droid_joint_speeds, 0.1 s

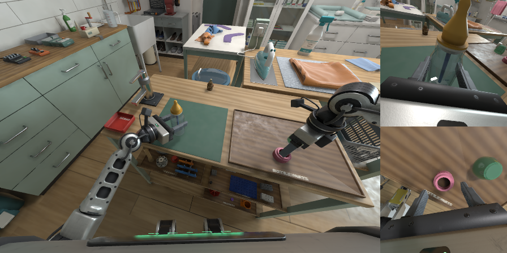R joints 68 85 -81 123 -99 80 9, 325 -357 75, 0 0 -100, 49 -87 0, 76. L joints 0 13 -17 109 -119 38 -46, 470 35 69, 65 -73 -20, -75 -66 0, 57. Torso joints 438. Base. Camera 116 -2 462, 63 -1 -78, -2 -100 0

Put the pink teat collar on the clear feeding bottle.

[-0.10, -0.05, -0.06, -0.06, -0.10, -0.13, 0.01, 0.31, 0.00, 0.00, 0.00, 0.00, 0.00, 0.00, 0.00, 0.57, -0.001, 0.000, 0.000, 0.00]
